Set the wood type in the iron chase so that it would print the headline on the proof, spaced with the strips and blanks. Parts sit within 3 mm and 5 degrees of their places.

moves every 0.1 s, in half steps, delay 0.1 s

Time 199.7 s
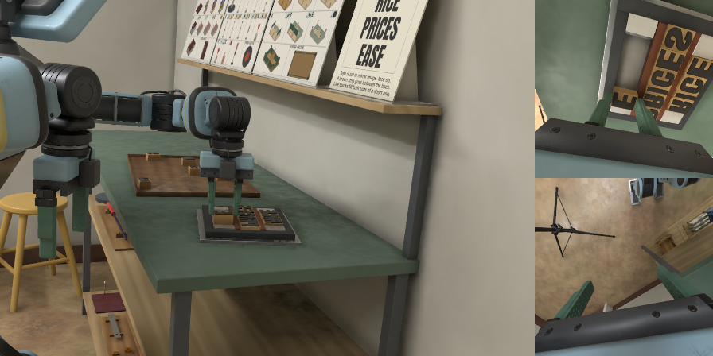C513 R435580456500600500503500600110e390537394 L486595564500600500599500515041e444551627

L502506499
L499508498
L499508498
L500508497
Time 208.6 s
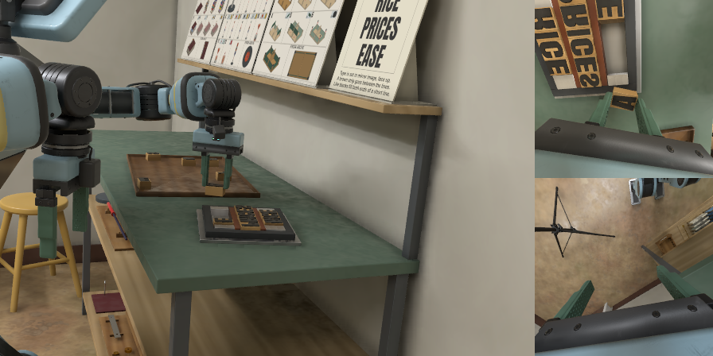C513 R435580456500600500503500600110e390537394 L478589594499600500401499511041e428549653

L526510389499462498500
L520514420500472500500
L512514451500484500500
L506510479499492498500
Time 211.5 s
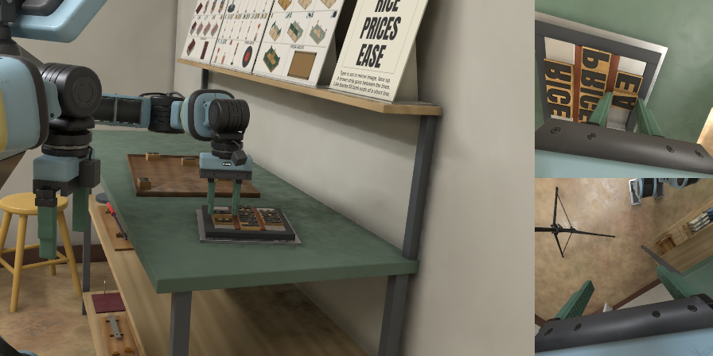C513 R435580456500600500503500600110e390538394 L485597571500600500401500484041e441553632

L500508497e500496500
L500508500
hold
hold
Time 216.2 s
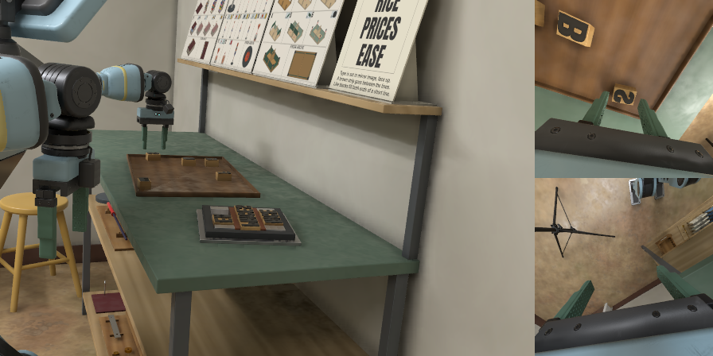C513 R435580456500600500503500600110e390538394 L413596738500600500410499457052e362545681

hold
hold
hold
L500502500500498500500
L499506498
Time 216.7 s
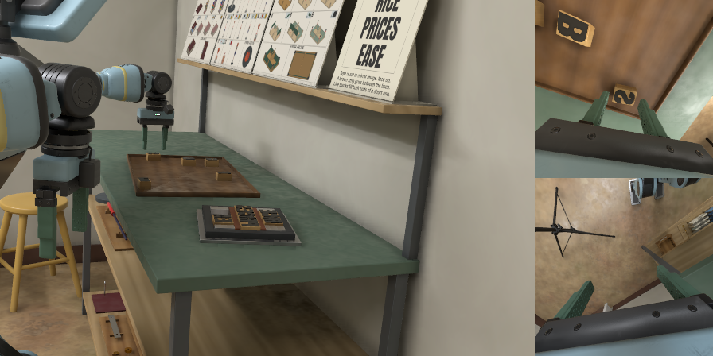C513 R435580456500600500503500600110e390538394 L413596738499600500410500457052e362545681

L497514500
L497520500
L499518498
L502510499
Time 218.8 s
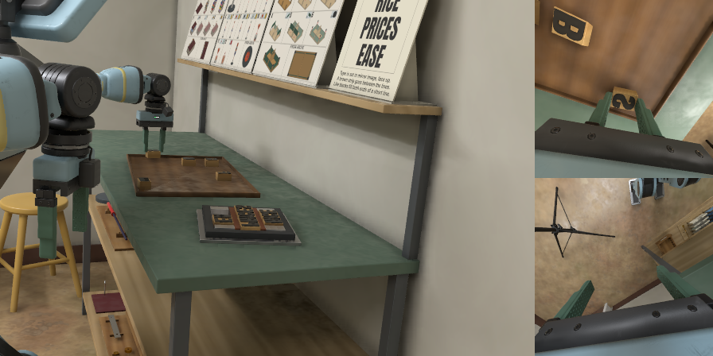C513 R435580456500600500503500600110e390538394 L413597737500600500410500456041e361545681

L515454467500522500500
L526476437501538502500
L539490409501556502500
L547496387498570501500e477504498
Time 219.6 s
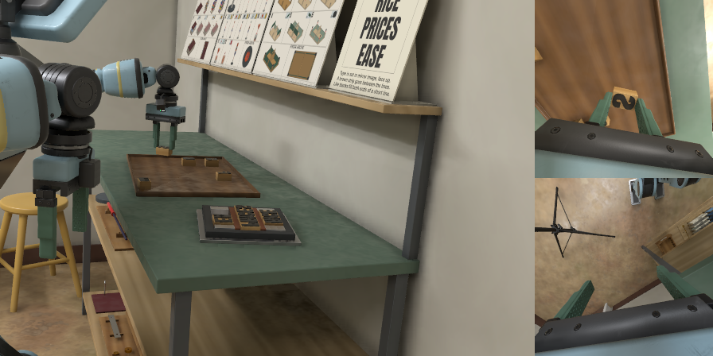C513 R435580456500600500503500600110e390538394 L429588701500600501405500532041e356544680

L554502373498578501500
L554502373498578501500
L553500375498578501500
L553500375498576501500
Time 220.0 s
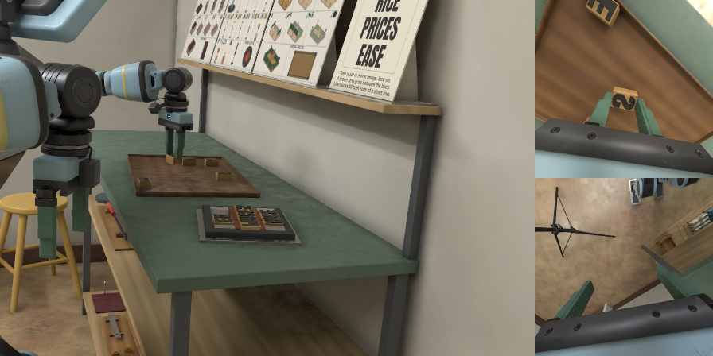C513 R435580456500600500503500600110e390538394 L441588674500600501439499579041e364545681

L554500376497576500500
L554500376497576500500
L554502376498576501500e600510481
L553502375500578500500e603508471
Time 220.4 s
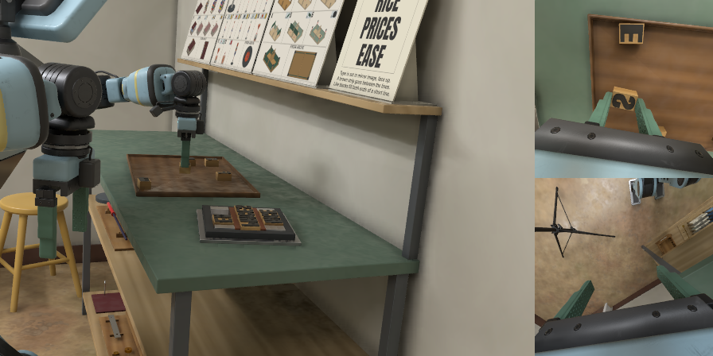C513 R435580456500600500503500600110e390538394 L453589647500600500493500600041e382548679

L554498376500576500500e605504461
L554500376500576500500e607506451
L554500376499576498500
L551500376498576501500
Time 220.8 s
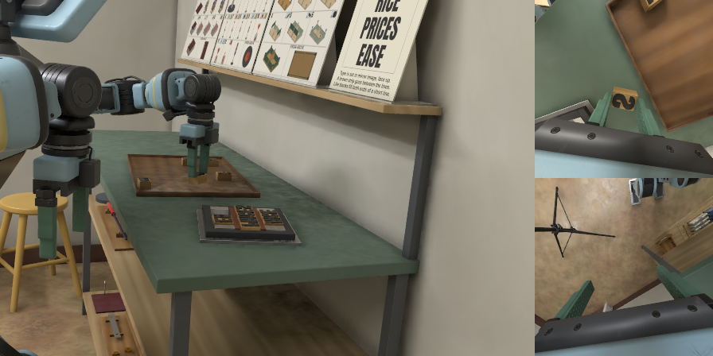C513 R435580456500600500503500600110e390538394 L465589620500600501550500587041e406549671

L553500375500576500500
L551504376499576498500
L549508383499572498500e577502411
L545512397500564500500e564498414
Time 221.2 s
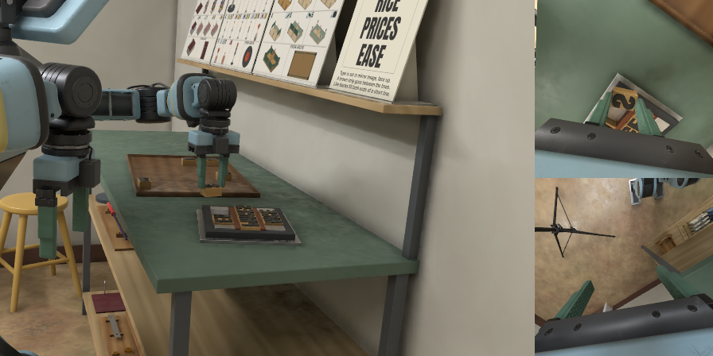C513 R435580456500600500503500600110e390538394 L477589593500600500589500546041e428550654

L532516425500546500500e542500438
L520516455499528498500
L509510482499514498500
L502506496
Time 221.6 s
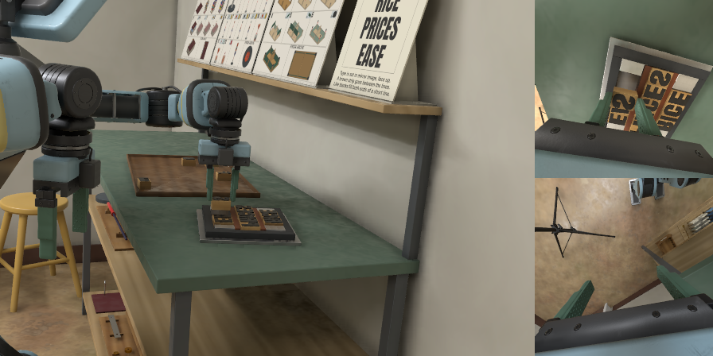C513 R435580456500600500503500600110e390537394 L483592579500600500599500516041e438551639

hold
hold
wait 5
L501500502
L501502502
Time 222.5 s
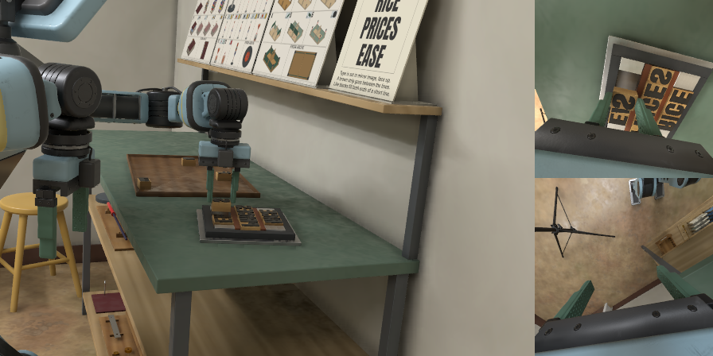C513 R435580456500600500503500600110e390537394 L483592579500600500599500515041e438551639

L501504502
L501506502
L500508500
L500508500
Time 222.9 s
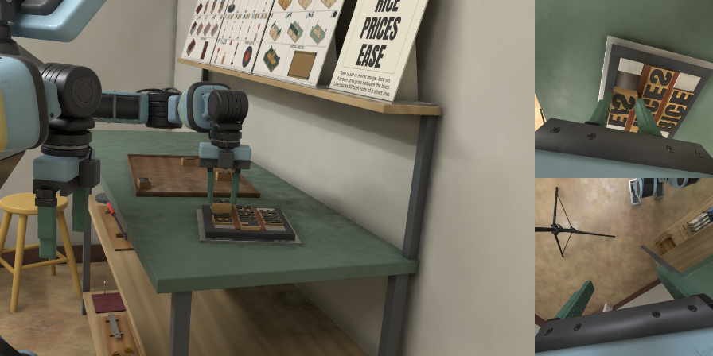C513 R435580456500600500503500600110e390537394 L483593579500600500599500516041e438551639

L500508500
L500508500
L500506500
L503504500
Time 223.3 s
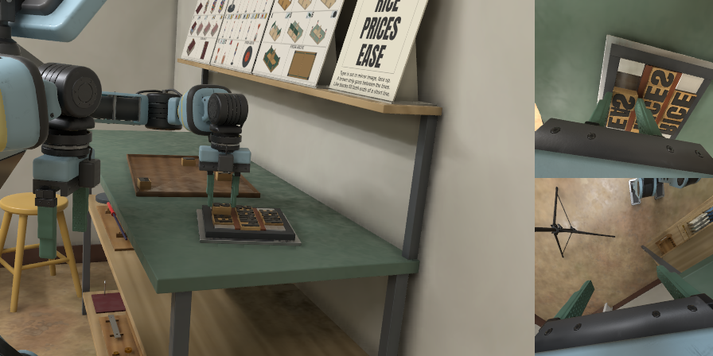C513 R435580456500600500503500600110e390537394 L483595579500600500599500516041e438552639

L504504502
L502506499
L499508498
L500510497
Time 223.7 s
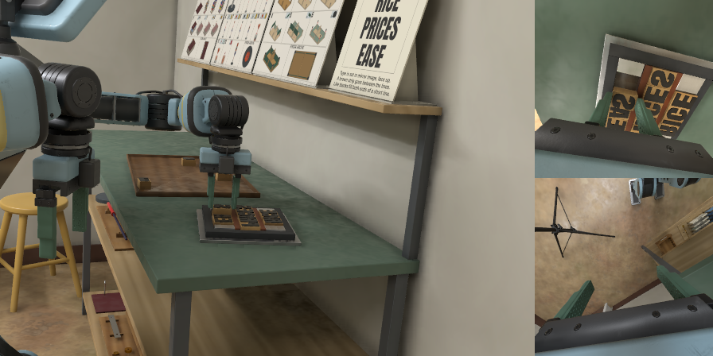C513 R435580456500600500503500600110e390537394 L484596579500600500599500516041e438553639

L500508497
L500508497
L500508497
L500508497
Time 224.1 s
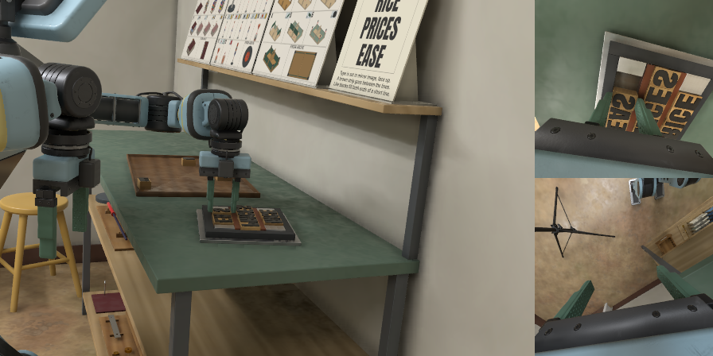C513 R435580456500600500503500600110e390537394 L484598579500600500599500516041e438554639

L500506500
L500504500
hold
hold
L500500500500500500510
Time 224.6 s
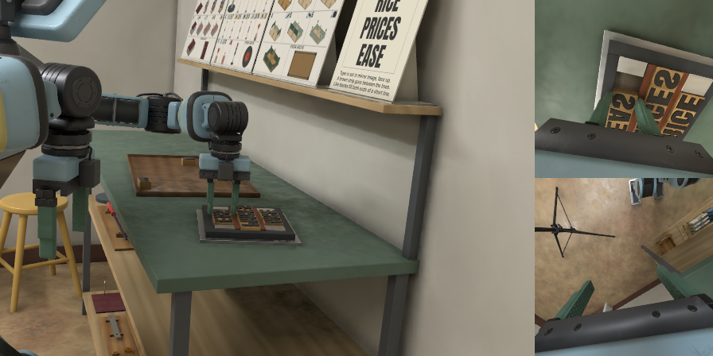C513 R435580456500600500503500600110e390537394 L484599578500600500599500516041e438554639

L500500500500500500504
hold
hold
hold
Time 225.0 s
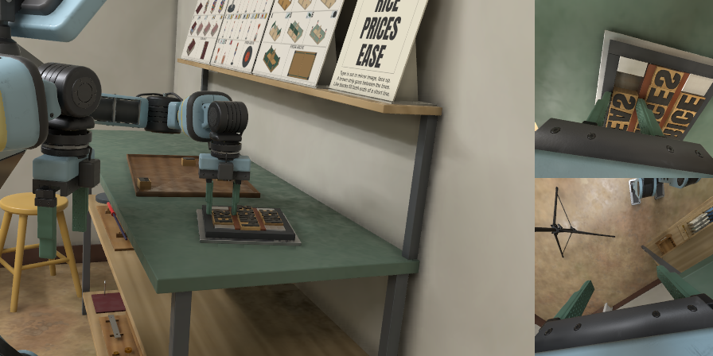C513 R435580456500600500503500600110e390537394 L484599578500600500599500516045e438554639

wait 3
L500490500
L497480503500500500507
L490466513500506500500
L477460529500516500500
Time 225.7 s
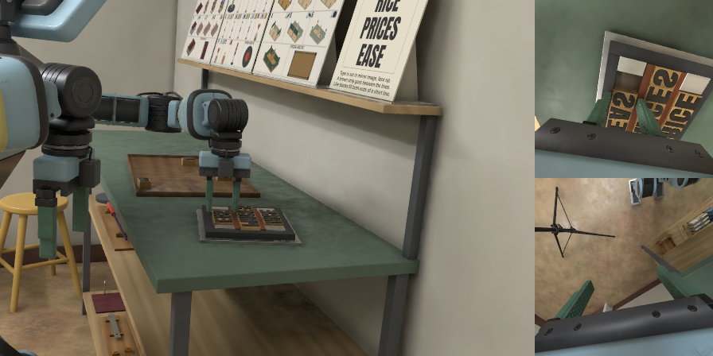C513 R435580456500600500503500600110e390537394 L483597578500600500599500515052e438554639

L453470553500532500500
L435488576500544500500
L424498590500552500500e427494588
L418500595501556502500
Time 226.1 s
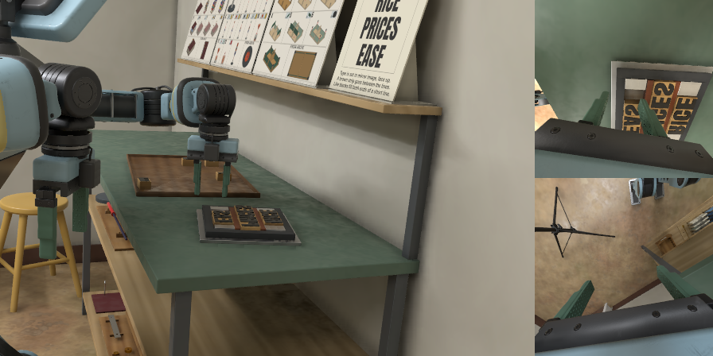C513 R435580456500600500503500600110e390537394 L474591589500600500600500494052e431552650

L414500598501558502500
L414500598501558502500
L415500598500558503500
L416500599500560503500
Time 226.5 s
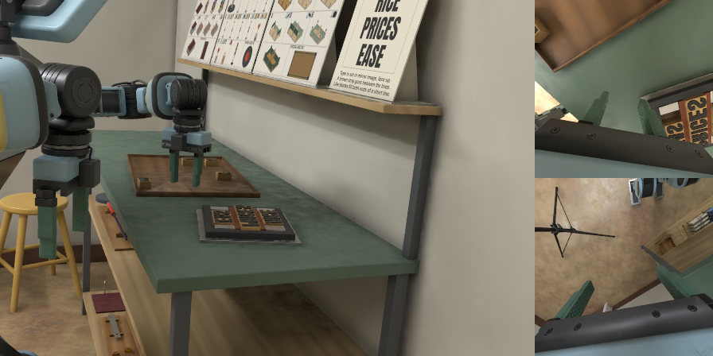C513 R435580456500600500503500600110e390538394 L456591610501600500588500453052e409550669

L416504599501558502500
L416506596501556502500
L423510589501554502500
L432516578501548502500
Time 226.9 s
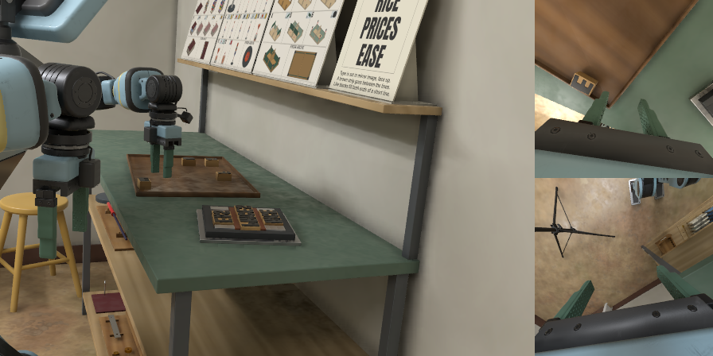C513 R435580456500600500503500600110e390538394 L437592631500600500560500420052e379547680

L452518555501534502500
L473516530501518502500e453498499
L490512513500508500500
hold
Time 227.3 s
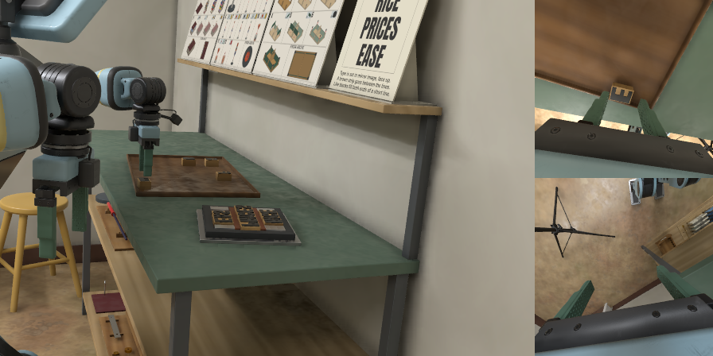C513 R435580456500600500503500600110e390538394 L426595643500600500537500407052e360544681

hold
L500500500
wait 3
L500504500
L501508502
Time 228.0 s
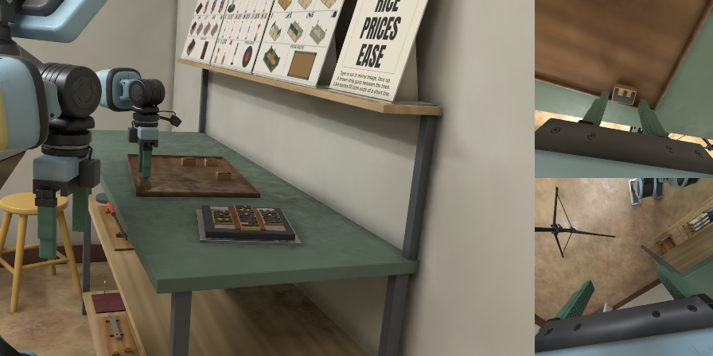C513 R435580456500600500503500600110e390538394 L426596644500600500536500407052e359544681

L501516502
L500520500
L499516498
L500510500
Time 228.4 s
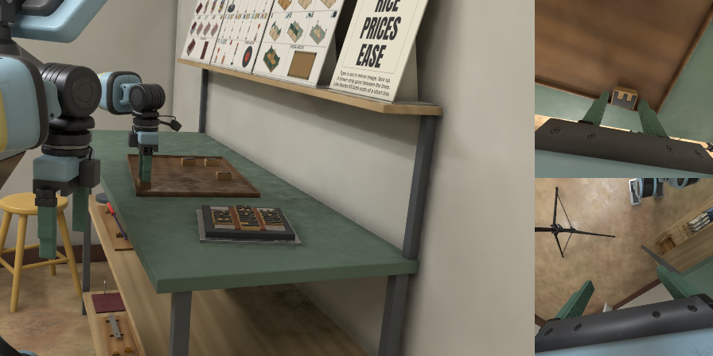C513 R435580456500600500503500600110e390538394 L426599644500600500536500407052e359544681

hold
hold
hold
L500500500500500500460
L500500500500500500460
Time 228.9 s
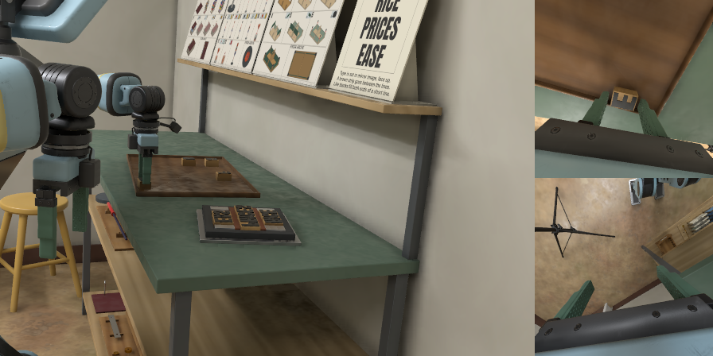C513 R435580456500600500503500600110e390538394 L426600644500600500536500407052e359544681

L500500500500500500460
L500500500500500500490
L500500500500500500490
L500500500500500500490
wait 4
L500490500
L500478500
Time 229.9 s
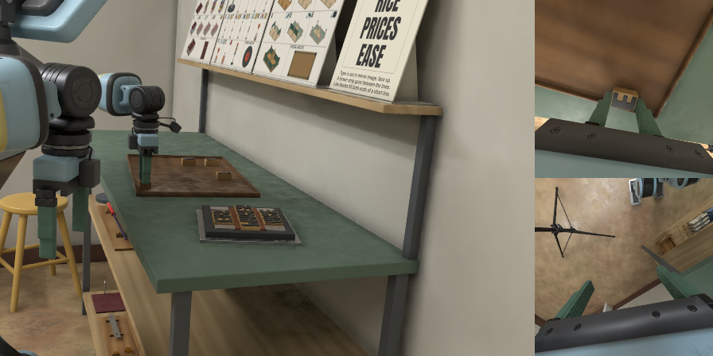C513 R435580456500600500503500600110e390538394 L426600644500600500536500407041e359544681

L502460499
L508446494500496500500
L524456475501484502500
L542474456500470500500
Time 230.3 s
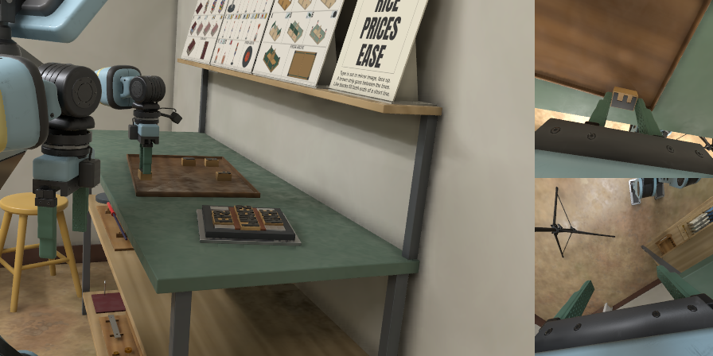C513 R435580456500600500503500600110e390538394 L427592644501600500537500407041e360544681

L564488433500456500500
L581496416500444500500
L589502407500438500500e647516468
L590502404499436498500e639510452
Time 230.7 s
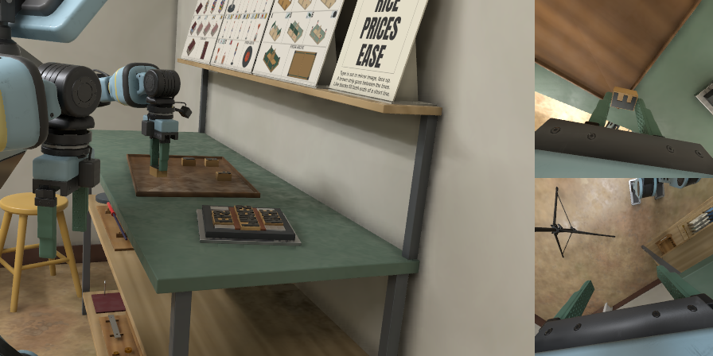C513 R435580456500600500503500600110e390538394 L440588630499600500564501423041e384548679

L590498404499436498500
L590502404499436498500
L590504404499436498500
L590504404499436498500
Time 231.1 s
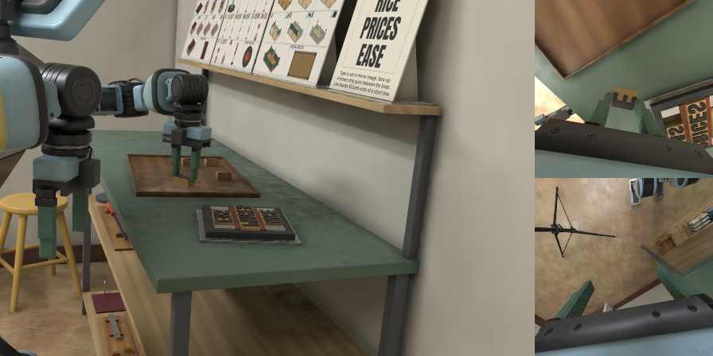C513 R435580456500600500503500600110e390537394 L460589610499600500592501462041e413550667

L585508411499440498500e585500418
L573512422500448497500e568498425
L553514444500462497500e544504443
L532512469499476498500e522506470
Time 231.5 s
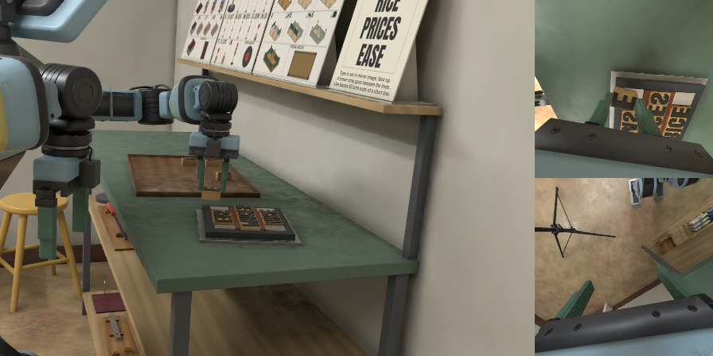C513 R435580456500600500503500600110e390538394 L478590590499600500600501505041e432551649

L514510489e508502488
L504506499
hold
hold
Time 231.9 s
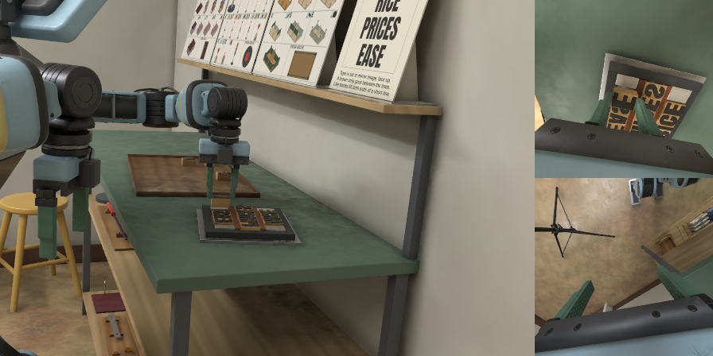C513 R435580456500600500503500600110e390538394 L482592586500600500599500515041e435552644

L500500500
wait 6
L500504500
L500508500
L499508498
L499506496
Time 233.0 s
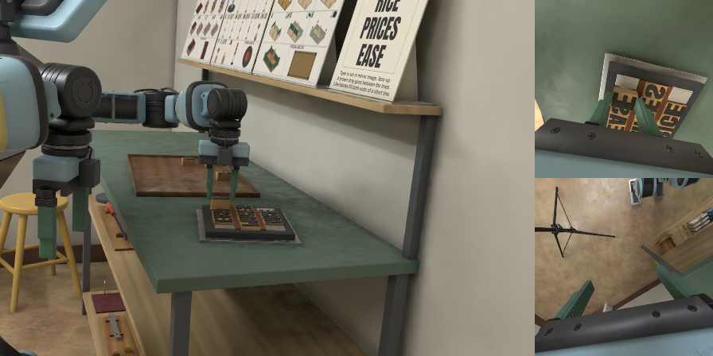C513 R435580456500600500503500600110e390538394 L482593586500600500599500515041e435552644

L501506494
L500508497
L501508502
L504506502
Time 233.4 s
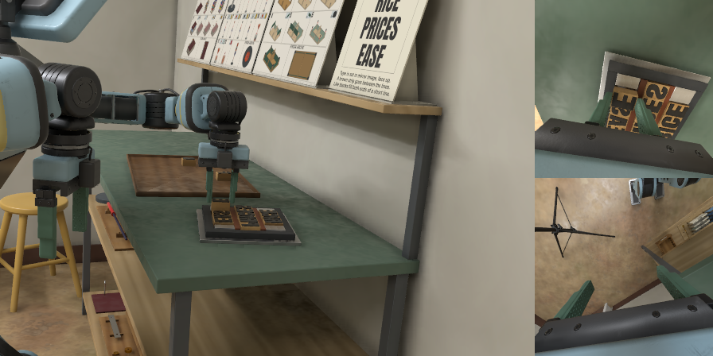C513 R435580456500600500503500600110e390538394 L482595585500600500599500515041e435553644

L504504502
L502506499
L499508498
L500508500
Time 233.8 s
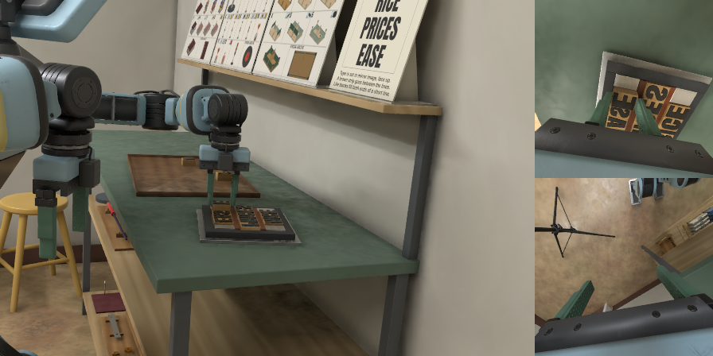C513 R435580456500600500503500600110e390538394 L483596586500600500599500515041e435553644

L500508500
L500508500
L500508500
L500510500
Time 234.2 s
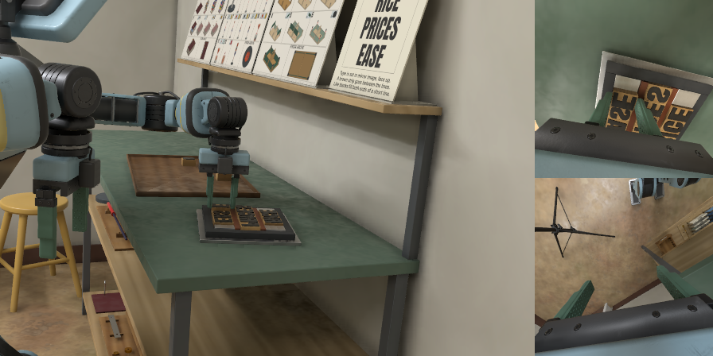C513 R435580456500600500503500600110e390538394 L482598586500600500599500515041e435554644

L500508500
hold
hold
L500500500500500500510
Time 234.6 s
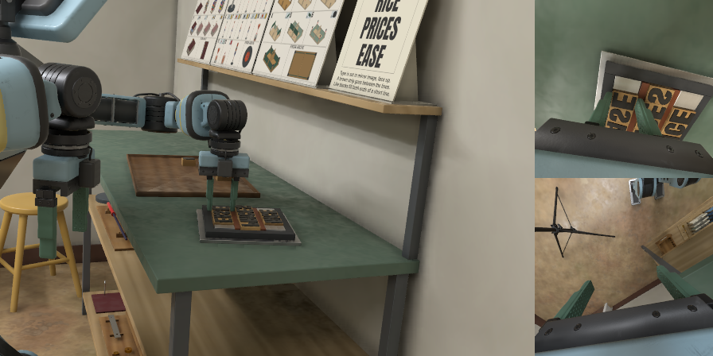C513 R435580456500600500503500600110e390538394 L483599586500600500599500515041e435555644

L500500500500500500504
hold
hold
hold
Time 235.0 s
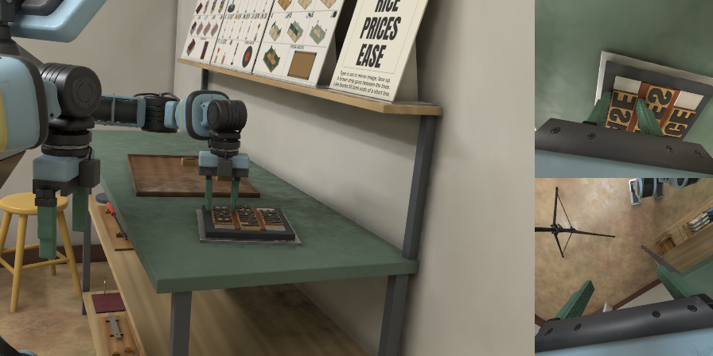C513 R435580456500600500503500600110e390538394 L483599586500600500599500515045e435555644

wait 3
L500494500
L500486500
L501468502
L505448503500498500540
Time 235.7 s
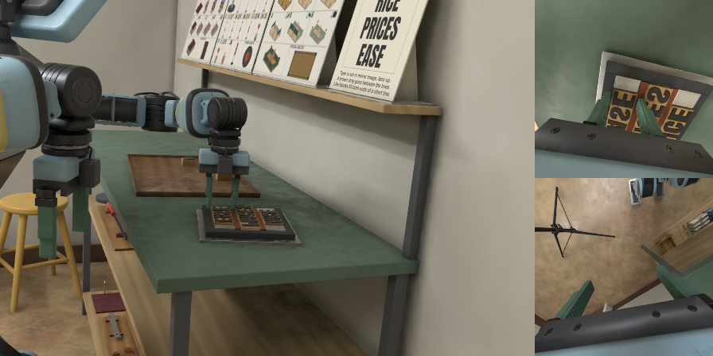C513 R435580456500600500503500600110e390538394 L482597586500600500599500515045e435554644

L513426507500498500540
L518416509500500500540e507444492
L522420511500502500540e504436492
L522434511502500499534e502446490
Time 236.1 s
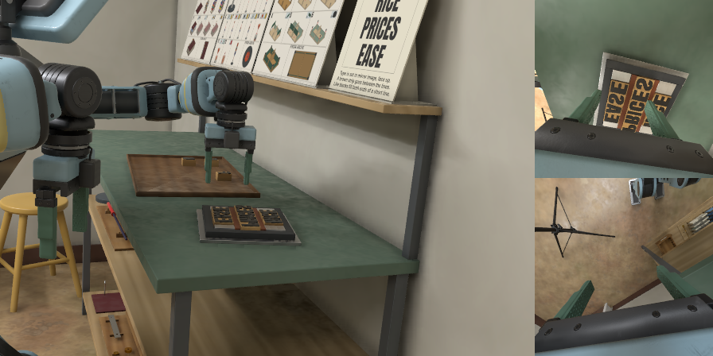C513 R435580456500600500503500600110e390538394 L485581587500600500599500516083e436547643

L516458507e502460490
L508480504501500502500e499474498
L504490502
hold
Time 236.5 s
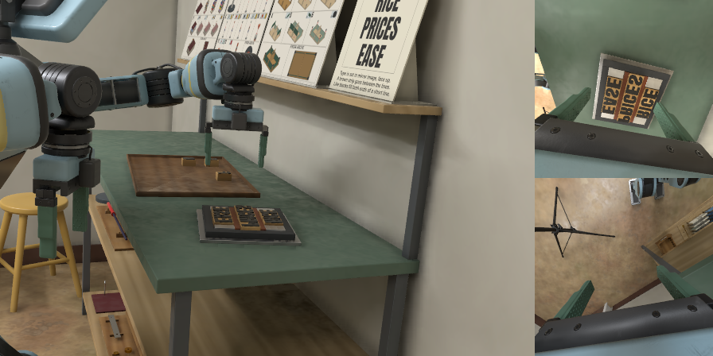C513 R435580456500600500503500600110e390538394 L488573589500600500599500516110e436537641

hold
hold
hold
hold
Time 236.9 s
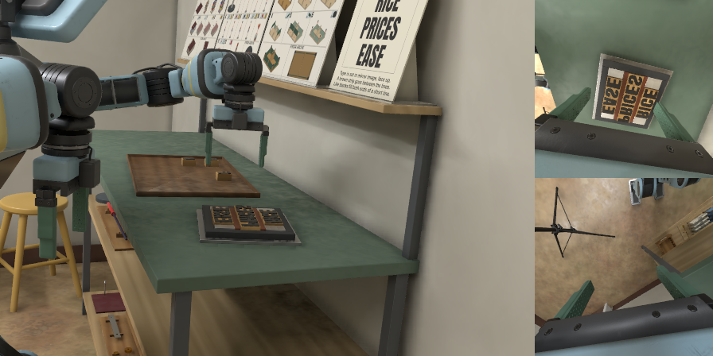C513 R435580456500600500503500600110e390538394 L488573589500600500599500516110e436537641

hold
hold
hold
hold
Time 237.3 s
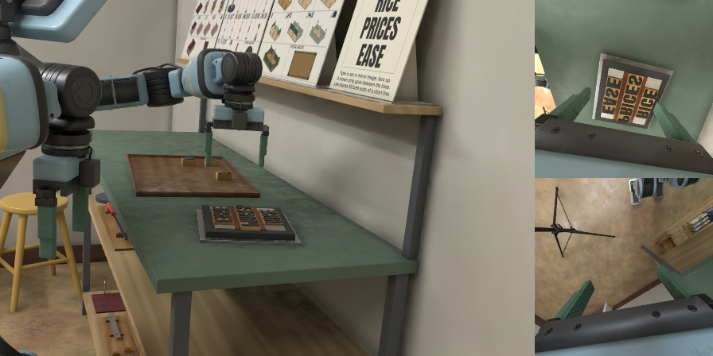C513 R435580456500600500503500600110e390538394 L488573589500600500599500516110e436537641

done
